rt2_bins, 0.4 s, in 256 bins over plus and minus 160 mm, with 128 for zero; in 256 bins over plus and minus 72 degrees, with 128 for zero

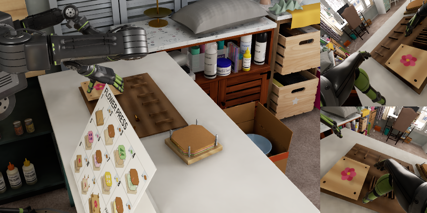R 429 -111 76, 17 29 -94, 84 -54 -2, 96, tips 15 -12 123, 21 106 124, 4 106 125, -13 107 122, -28 104 102. L 577 56 101, -9 -11 -99, -60 80 -4, 96, tips 14 27 114, 21 -121 115, 4 -121 116, -13 -122 112, -29 -118 92. Base. Camera -494 -1170 870, 64 54 -54, 63 -78 -4

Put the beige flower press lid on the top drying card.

0 128 127 125 128 128 128 0 128 128 128 128 128 128 128 128 128 128 128 128 128 128 128 108 126 124 119 142 150 0 128 128 128 128 128 128 128 128 128 128 128 128 128 128 128 128 128 128
